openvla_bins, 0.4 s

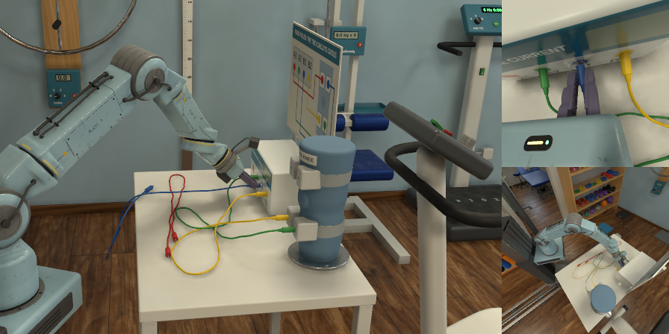R 5 44 1651, 71 60 37, 18 36 -92, 11. Base. Camera 673, 4 -94 -35

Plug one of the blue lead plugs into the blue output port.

135 129 129 128 128 128 0 128 128 128
